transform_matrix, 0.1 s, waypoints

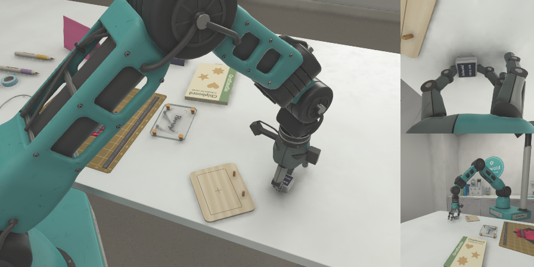R 541 38 22, 1 0 -100, 85 52 0, 29, tips 0 -24 121, 19 65 122, 0 21 122, -19 65 122. Camera 200 -330 623, 27 66 -70, 92 -40 -3
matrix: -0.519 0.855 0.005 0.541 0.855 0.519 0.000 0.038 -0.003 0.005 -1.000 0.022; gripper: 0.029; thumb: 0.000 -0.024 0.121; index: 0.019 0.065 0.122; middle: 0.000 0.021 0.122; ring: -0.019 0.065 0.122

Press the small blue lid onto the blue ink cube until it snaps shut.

matrix: -0.519 0.855 0.004 0.541 0.855 0.519 0.000 0.038 -0.002 0.003 -1.000 0.021; gripper: 0.034; thumb: 0.000 -0.026 0.121; middle: 0.000 0.023 0.122
